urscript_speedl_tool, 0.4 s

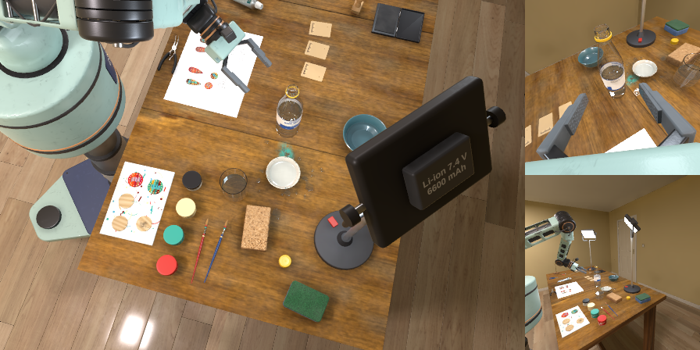R -12 897 559, 68 52 -51, -60 0 -80, 80. Camera 1980, 0 95 32, 100 0 0

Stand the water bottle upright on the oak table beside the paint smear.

halt
